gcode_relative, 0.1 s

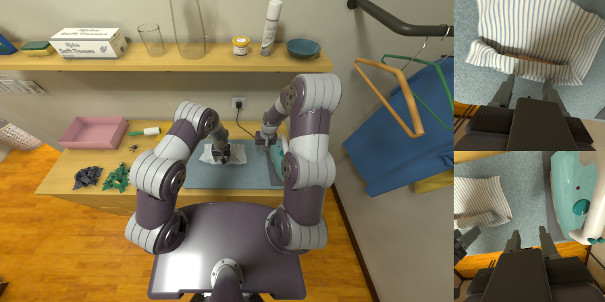R 450 -182 1062, 1 0 -100, 0 -100 0, 40. L 441 29 971, 1 0 -100, 0 -100 0, 60. Base. Head 0 57. Camera 13 -1 1725, 54 0 -84, 0 -100 0

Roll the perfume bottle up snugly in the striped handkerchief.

T2 G91 G1 X0.1 Y-0.4 Z-1.9
